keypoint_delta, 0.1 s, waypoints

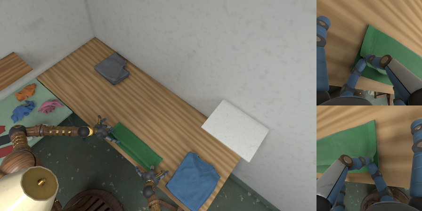R 46 1679 382, 8 74 66, -9 67 -74, 2, tips 0 -13 179, 121 0 176, -1 8 180, -116 0 177. L -293 1676 699, 56 74 37, 63 -67 40, 0, tips 0 2 177, 116 0 177, 5 -18 176, -116 0 177. Base. Camera 2520, 5 87 49, 100 -6 0

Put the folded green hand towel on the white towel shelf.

R496504497501503495502497501t500514491i500500500m501475483r500500500 L498502498496506497501499500t500488492i501500499m496516491r500500500 B501500500
